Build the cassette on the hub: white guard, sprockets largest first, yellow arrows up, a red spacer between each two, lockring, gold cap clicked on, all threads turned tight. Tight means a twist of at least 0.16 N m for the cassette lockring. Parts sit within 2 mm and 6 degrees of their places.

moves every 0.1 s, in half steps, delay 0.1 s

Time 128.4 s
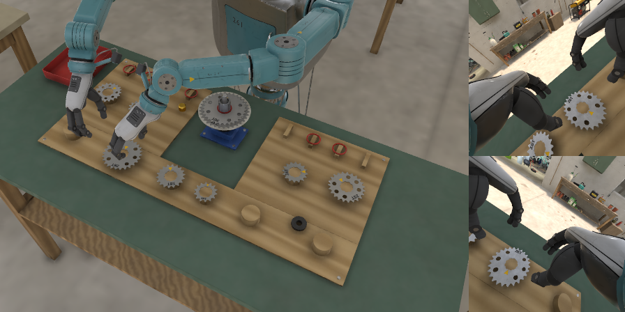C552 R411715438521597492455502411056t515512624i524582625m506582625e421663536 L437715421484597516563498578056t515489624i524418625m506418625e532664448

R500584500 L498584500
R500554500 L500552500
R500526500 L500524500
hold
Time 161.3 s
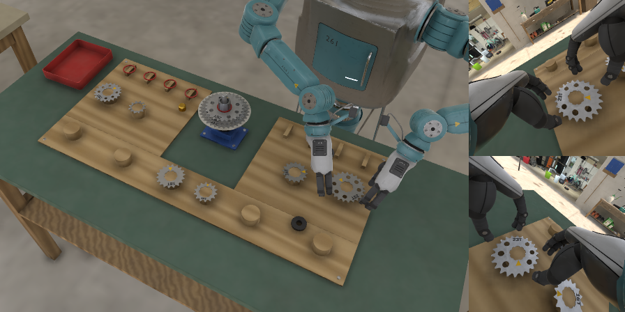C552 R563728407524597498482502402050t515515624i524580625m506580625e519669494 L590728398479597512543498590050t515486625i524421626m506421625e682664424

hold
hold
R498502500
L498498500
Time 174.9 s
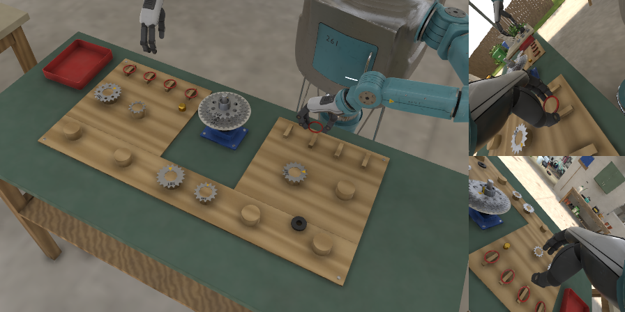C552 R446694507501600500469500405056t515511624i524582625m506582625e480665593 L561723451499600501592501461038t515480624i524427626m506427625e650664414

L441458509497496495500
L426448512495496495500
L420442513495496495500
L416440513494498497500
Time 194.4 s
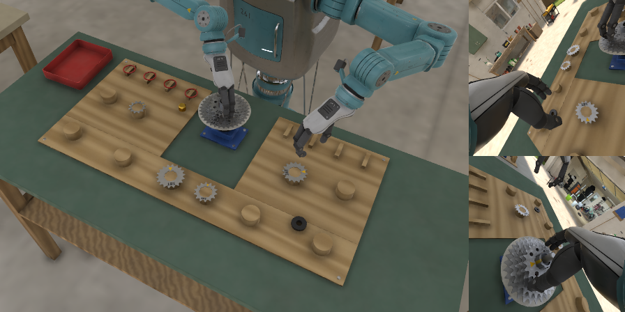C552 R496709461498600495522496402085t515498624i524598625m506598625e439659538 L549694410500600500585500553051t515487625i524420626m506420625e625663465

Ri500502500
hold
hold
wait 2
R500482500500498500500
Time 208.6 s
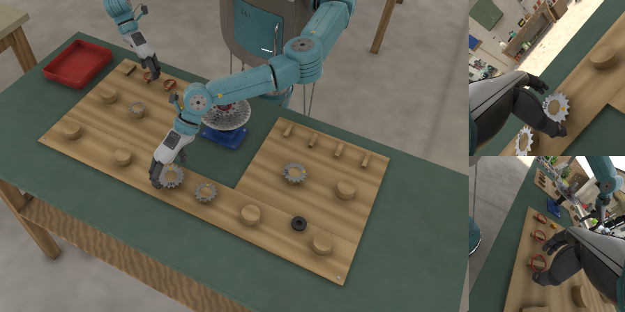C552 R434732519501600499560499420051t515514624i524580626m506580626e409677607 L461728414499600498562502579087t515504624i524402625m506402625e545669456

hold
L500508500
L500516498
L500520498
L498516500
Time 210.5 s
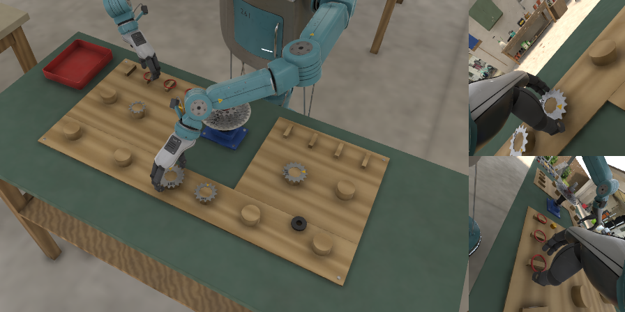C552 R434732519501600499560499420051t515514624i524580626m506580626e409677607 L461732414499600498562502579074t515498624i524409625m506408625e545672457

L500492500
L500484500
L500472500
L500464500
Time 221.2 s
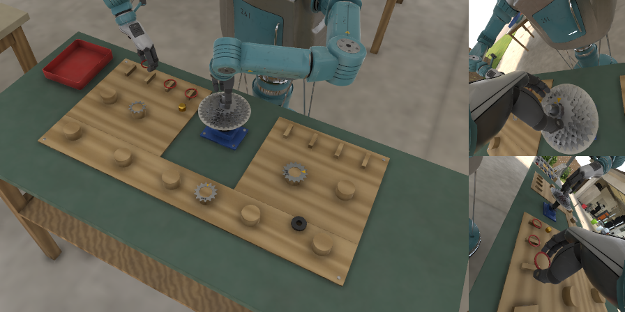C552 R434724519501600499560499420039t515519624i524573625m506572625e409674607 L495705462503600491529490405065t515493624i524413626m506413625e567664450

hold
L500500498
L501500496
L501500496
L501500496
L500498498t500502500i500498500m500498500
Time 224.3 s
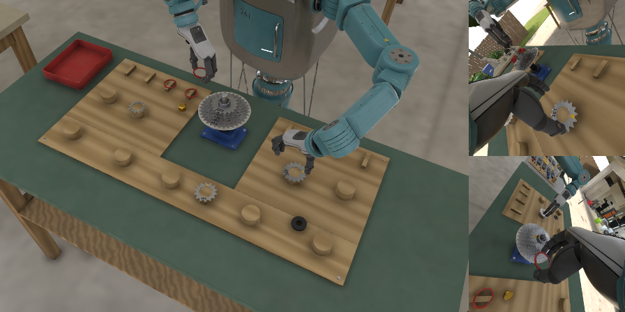C552 R484694471488599503560510420039t515519624i524573625m506572625e432653545 L544725418499600502572502431079t515500624i524407626m506406625e602674453

R567504437499500504500 L503522496
R554520449499500504500
R533538468
R516550483 L500498500
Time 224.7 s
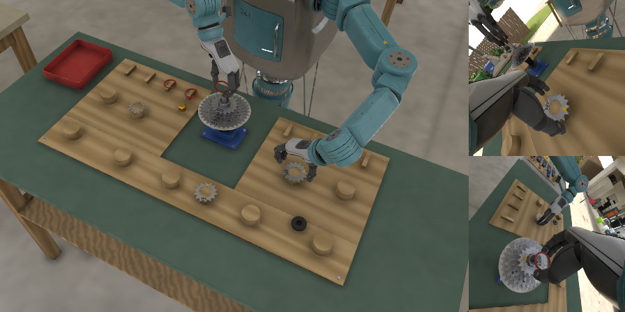C552 R496698460485599504559512420039t515519624i524573625m506572625e445654535 L544728417499600502573502432079t515500624i524407626m506406625e602675453

R505544495
R502530498
R500516500
hold
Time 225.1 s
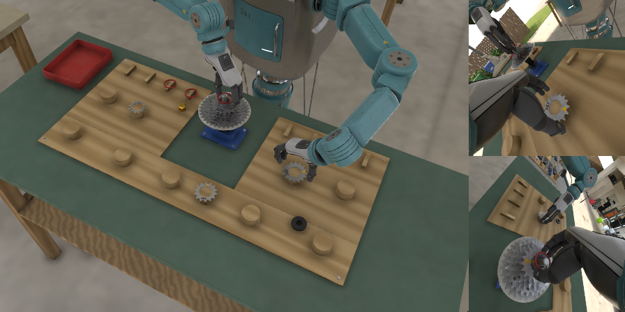C552 R497705460485599503559511420039t515519624i524573625m506572625e445658534 L544728417499600502573502432079t515500624i524407626m506406625e602675453

hold
hold
R500504500 L500504500
R500508500 L500510500
R500508500 L500516500
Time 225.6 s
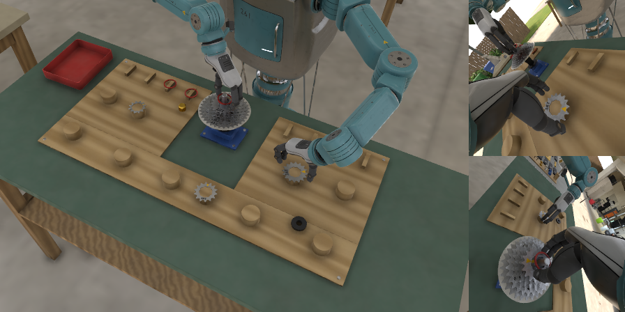C552 R497705460485599503559511420039t515519624i524573625m506572625e445658534 L544728417499600502573502432079t515500624i524407626m506406625e602675453

L500518500
R498502502 L502514500
R495502503e495496503 L502510500t500497500i500502500m500503500
R493502503498500491500e484504509 L500506500t500495500i500507500m500508500
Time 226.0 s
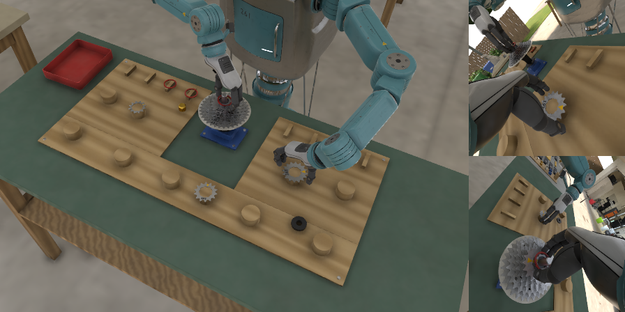C552 R496707460486599503559511420039t515519624i524573625m506572625e445659534 L545732417499600502573502432079t515500624i524407626m506406625e602676453

R494502501496500481500 Lt500495500i500510500m500506500
R494504501494500477500t499502500 Lt500495500i500504500m500505500
R496504501494500480500i500499500m500499500 Lt500495500i500504500m500504500
R498502500496500489500t500501500i500499500 Lt500497500i499500500m500501500
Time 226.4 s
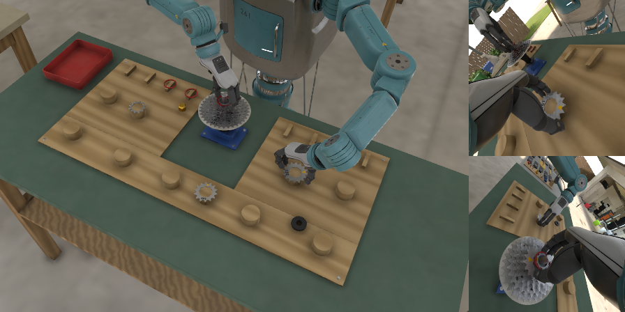C552 R496707460498600500560501420038t515520624i524573625m506573625e439664537 L544732417499600502573502432067t515495624i524414626m506413625e602676453

R500500500499500496500t500499500i500501500m500501500 Li500501500
Rt500498500
Rt500497500i500502500m500502500
Rt500497500i500503500m500503500
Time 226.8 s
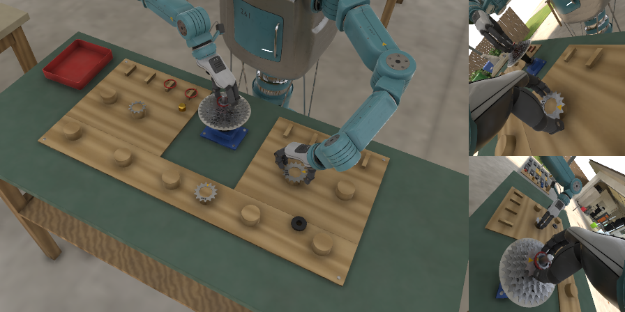C552 R496707460502600499560498420040t515519624i524574625m506574625e438664538 L544732417499600502573502432066t515495624i524414626m506413626e602676453

Rt500496500i500505500m500506500
hold
hold
hold
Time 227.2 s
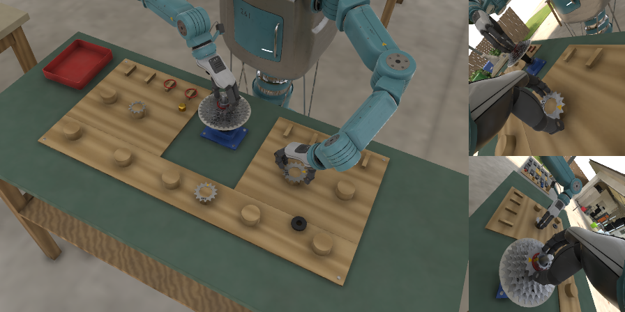C552 R496707460502600499560498420049t515515624i524579625m506579625e438664538 L544732417499600502573502432066t515495624i524414626m506413626e602676453

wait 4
L500498500
L500492500
L500484500
L500472500
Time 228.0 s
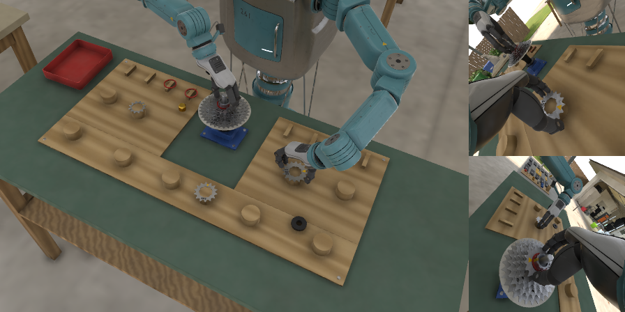C552 R496707460502600499560498420051t515514624i524579625m506580625e439664538 L544731417499600502573502432066t515495624i524414626m506413626e602676453

L500464500
L500468500
L500478500
hold
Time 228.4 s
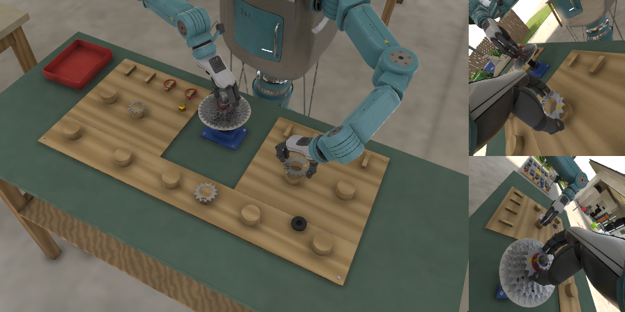C552 R496707460502600499560498420051t515514624i524579625m506580625e439664538 L544724417499600502573502432066t515495624i524414626m506413626e603674453

hold
hold
R500480500 L493494505500496500500
R497460504 L486484512500490500500
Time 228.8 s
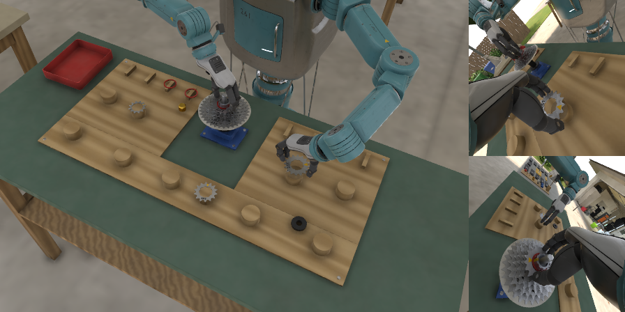C552 R496707460502600499560498420051t515514624i524579625m506580625e439664538 L544724417499600502573502432066t515495624i524414626m506413626e603674453

R487442516 L475470524500482498500
R469438533e470464531 L463460534500474498500
R443458562e442474556 L453450542498470498500
R423488585e421498581 L449444543499466496500
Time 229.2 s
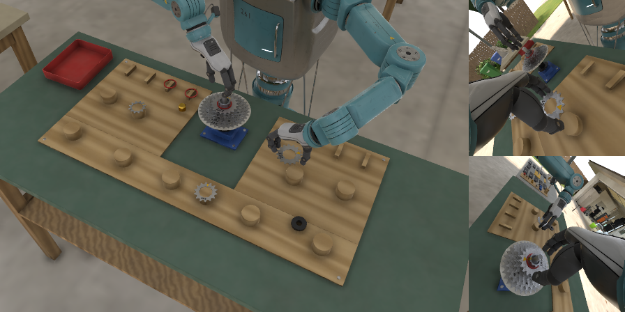C552 R489695467501600498560498420051t515514624i524579625m506580625e432658545 L537716424500600501584500446066t515495624i524414626m506413626e607671454

R415518596e419518592 L446442547501464496500
R412540597502500500500e426530602 L446444547501464496500
R417560592e438538602 L448446547499464496500
R422574589e450544604 L446446547499464496500e491470496
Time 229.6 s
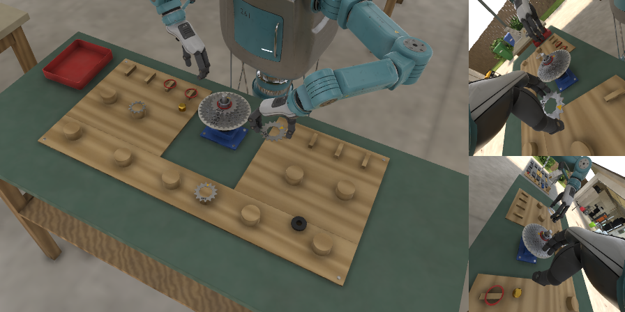C552 R471702487501600498560498420051t515514624i524579625m506580625e416663566 L525703434504600500595496470066t515495624i524414626m506413626e608666455

R425582585e460546604 L444454548501464496500e481470494
R427584582 L442462550501464496500e475470493
R435590573 L439472553501464496500e465472491
R448588559 L437480555501464496500e455474489
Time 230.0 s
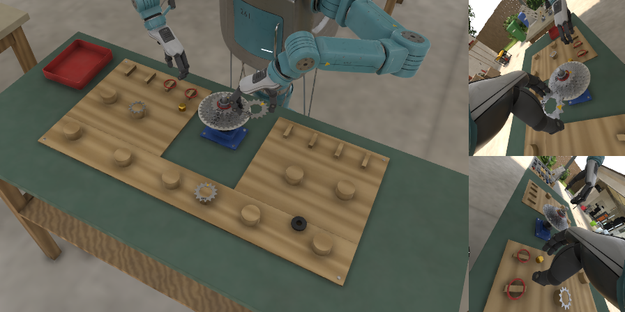C552 R457717503501600498560498420051t515514624i524579625m506580625e410670583 L515696443507600501600493493066t515495624i524414626m506413626e605661454

R469576537 L434490557499464496500
R487556514502500502500 L435498555499464496500
R497528504 L444510548500468498500
R500508500 L456524538500476498500
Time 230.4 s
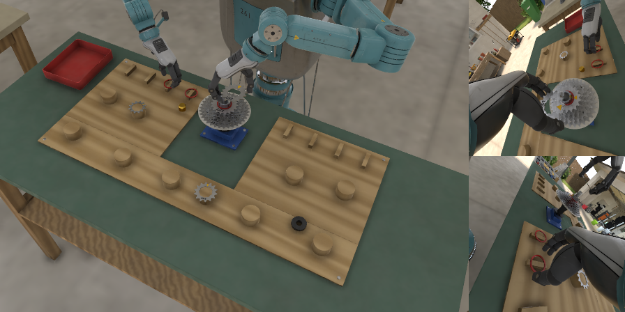C552 R451732509501600499560499420051t515514624i524579625m506580625e409678594 L499695456510599503597490522066t515495624i524414626m506413626e590655451

L473540525500486498500
L488548512500492500500
L497542504
L500530500e504506499
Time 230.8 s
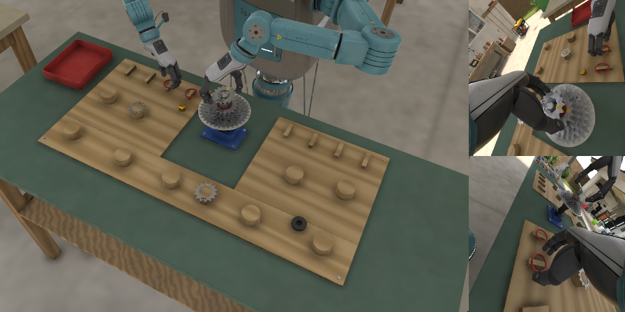C552 R451732509500600499560499420051t515514624i524579625m506580625e409678594 L496702460510599504595489529066t515495624i524414626m506413626e585656450

L500516500
hold
hold
hold
R500508500 L500502500
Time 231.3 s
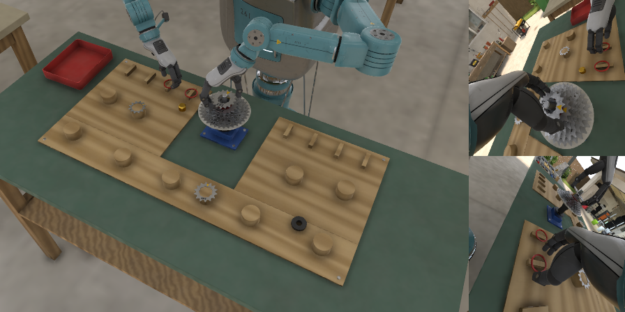C552 R451732509500600499560499420051t515514624i524579625m506580625e409678594 L496705460510599504595489529066t515495624i524414626m506413626e586657450

R500516500 L500504500500498500500
R500520500 L500506498
R500518500t500504500i500497500m500497500 L500504498
Rt500507500i500492500m500491500
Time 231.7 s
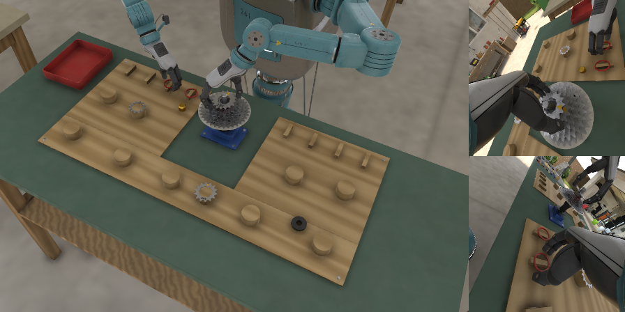C552 R451735509501600499560499420049t515515624i524579625m506579625e409679594 L496706460510599504595489530066t515495624i524414626m506413626e586657450

Ri500495500m500493500 L502500500
Rt500505500i500495500m500495500 L502500502
Rt501500500i500499500m500499500 L502500502498500502500
Rt500501500 L502500502497500506500
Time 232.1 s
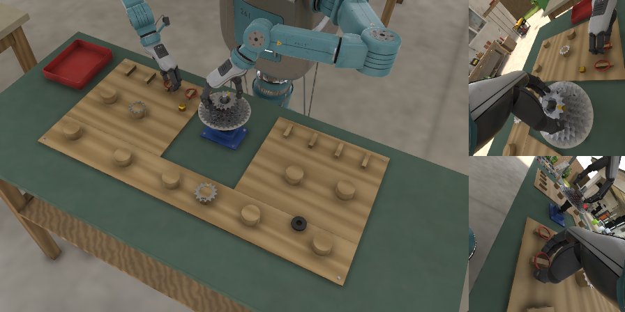C552 R452736509500600499560499420039t515520625i524573625m506573626e409679594 L496706460510599504595490530066t515495624i524414626m506413626e586658450

Rt500503499i500499500m500498499 L504502501497500507500
L502502500497500506500
L500502500499500506500
L498502500499500506500
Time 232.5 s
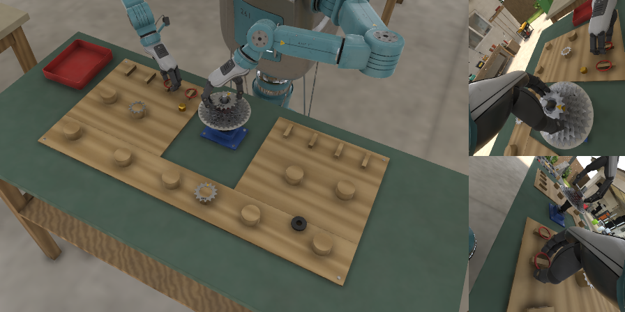C552 R452736509500600499560499420038t515520624i524573625m506573625e409679594 L496707460505600501595495530066t515495624i524414626m506413626e588658450

L500502502497500504500
L502502502497500504500
L502502500497500504500
L502502500499500506500
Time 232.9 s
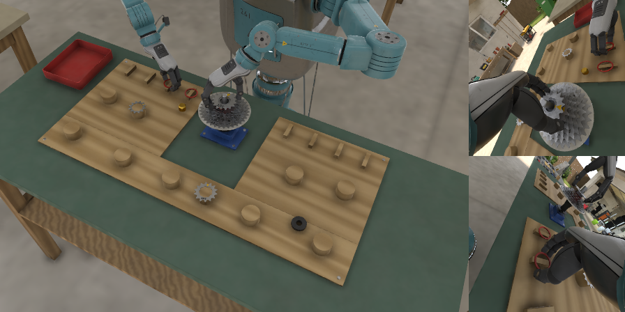C552 R451736509500600499560499420038t515520624i524573625m506573625e409679594 L496707460502600499595499530066t515495624i524414626m506413626e590659450

L502500500499500506500t501499500i499501500
R500490500 L500500500i500501500
R500476500 Lt500501500i500499500m500499500
R500458500 L500500500t500502500m500498500
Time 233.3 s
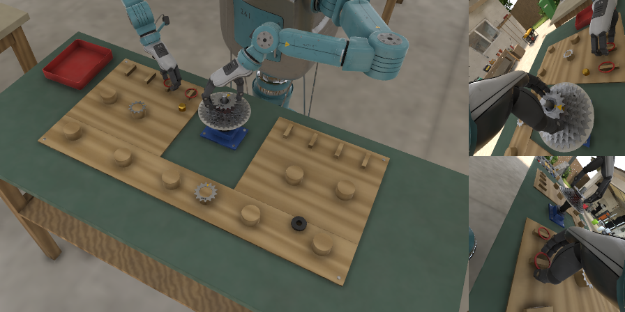C552 R451734509501600499560499420038t515520624i524573625m506573625e409679594 L496707460499600499595501530067t516495624i524413626m506413626e591660450

R500448498 Lt500502500i500498500m500497500
R500454500 Lt500503500i500497500m500497500
R500468500 Lt500505500i500494500m500495500
R500484500 Lt500504500
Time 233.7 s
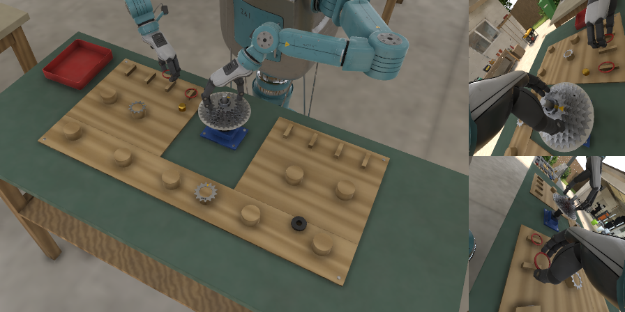C552 R451724509500600499560499420038t515520624i524573625m506573625e408675594 L496707460499600499595501530074t515499624i524409626m506409626e591660450

Lt500502500
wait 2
Li500499500
Lt500503500i498496500m499513497
Lt500507500i495492499m498536483
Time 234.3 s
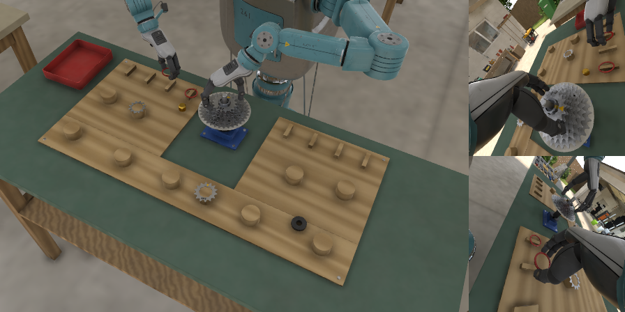C552 R451724509500600499560499420038t515520624i524573625m506573625e408675594 L496707460499600499595501530079t515501624i524405626m506410625e591660450

Lt500510499i494492499m499544463
Lt500508499i494493499m501533459
Li496496499m501514471
Lm501505485
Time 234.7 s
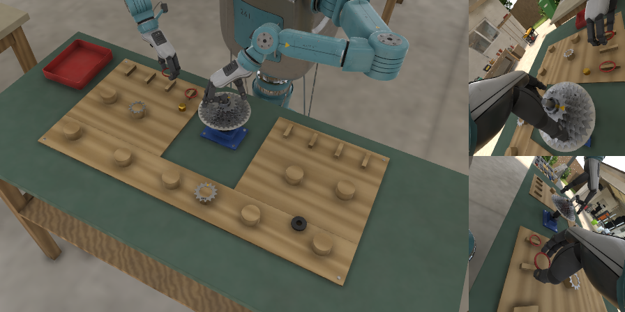C552 R451724509500600499560499420038t515520624i524573625m506573625e408675594 L496707460499600499595501530072t515512623i516395624m506455582e591660450

hold
Lm500501496
R503496496 L500492500m500501495
R510490490 L500476500m500500495
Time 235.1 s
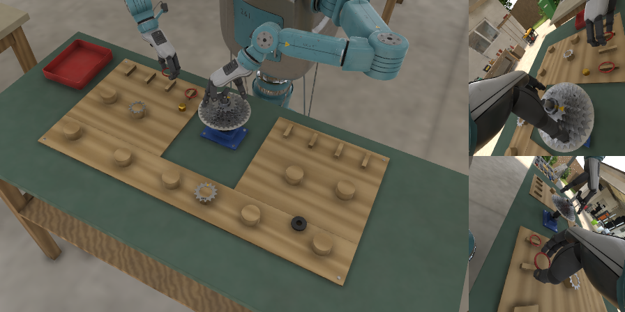C552 R452723509500600499560499420038t515520624i524573625m506573625e408675594 L496707460499600499595501530071t515512623i516395624m506457575e591660450

R521478477 L500454492500498502500t500495501i499505501m500500499
R533464464498500502500e505478452 L496438477t500489501i499511501
R546452450497500504500 L489444449500496500500t500488501i500513501m500500502
R554444441497500506500 L481468417t500494500
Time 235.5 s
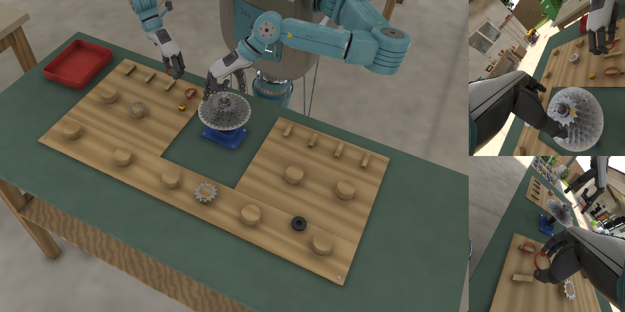C552 R458716502499600498560499420038t515520624i524573625m506573625e409671584 L495696455498600499595502532055t515502624i515407626m506457574e590656451

R557442438495500505500 L478496392500498500500t500495500i500502499
R559440438495500503500 L476518381500496502500i500501500e474510495
R559440438495500503500 L477538386500496502500t500496500i500502500m500500498
R559442436495500505500e539456424 L478558392498496502500t500498500m501500500
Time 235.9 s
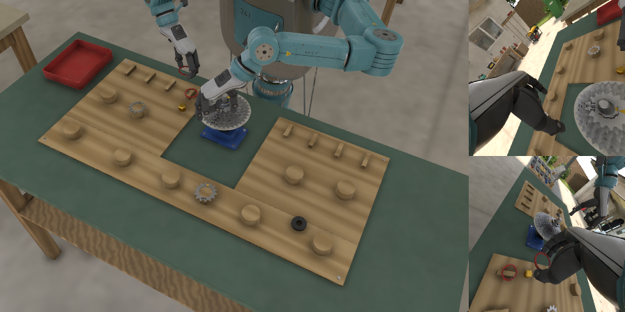C552 R469705490496600496560499420038t515520624i524573625m506573625e413666571 L491697434498600499594502534049t515498624i515410625m506457574e587657450

R561450434495500505500e547458423 L479576396498496502500i500499500m500500501
R564460431495500505500e556466421 L480584403500496502500i500499500m500500501
R567470427e561474424 L482586411500496502500
R569482428495500503500 L483588417498496502500
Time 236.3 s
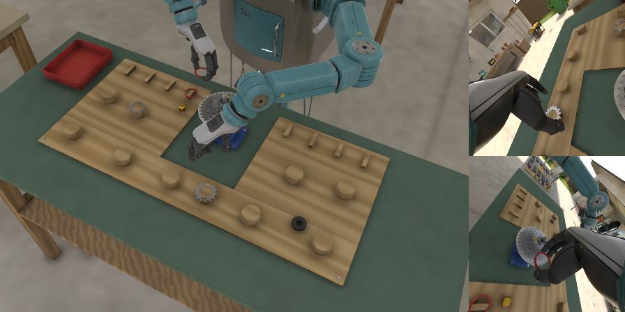C552 R484695473492599493560499420038t515520624i524573625m506573625e427656550 L486715410498600500593502536048t515496624i515410626m506457574e575667449

R564496433495500505500 L488576437
R551514445 L492560466
R534532462 L496538487
R518548479498500502500
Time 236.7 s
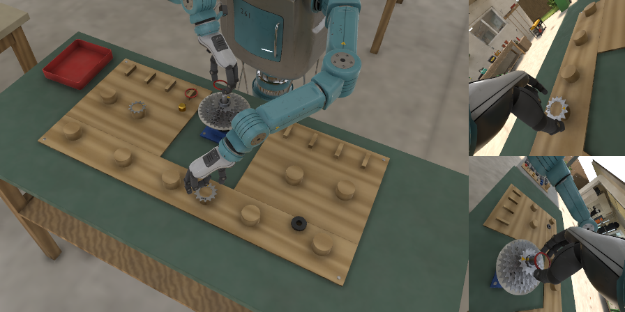C552 R496697461490599492560499420038t515520624i524573625m506573625e439657539 L484728401497600499593503537048t515496624i515410626m506457574e567675450

R508546491
R502536498
R500522500 L500500500
hold
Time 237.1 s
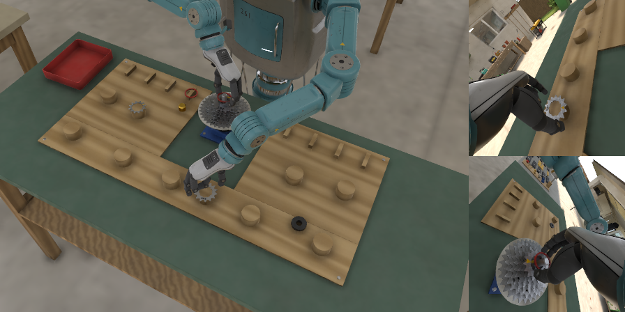C552 R497705460489599491560499420038t515520624i524573625m506573625e439661538 L484728401497600499593503537048t515496624i515410626m506457574e567675450

R500502500
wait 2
R500504500 L500504500
R500506502 L500508500
R500506502 L500514500
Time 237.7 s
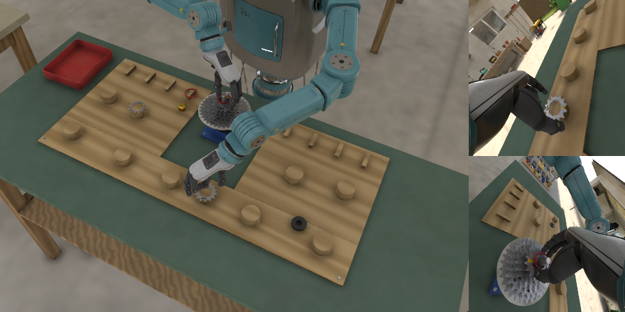C552 R497705460489599491560499420038t515520624i524573625m506573625e439661538 L484728401497600499593503537048t515496624i515410626m506457574e567675450

R500504500 L500518500
R498504498 L500516500
R496502497500500498500 L500510498t500497500i500502500
R494502497506500491500 L500504498t500492500i500508500
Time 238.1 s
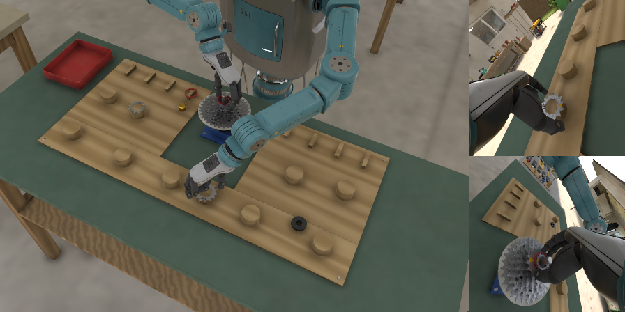C552 R496706460490599491560499420038t515520624i524573625m506573625e439662538 L484732401497600499593503537048t515496624i515410626m506457574e566677450

R494502497511500484500e498510500 L500502500t500498500i500501500
R496502497509500485500 Lt500498500i500502500m500500498
R498502500505500493500t500502500m500499500 Lt500497500i500503500m500499500
R500502500t500501500 Lm500500501
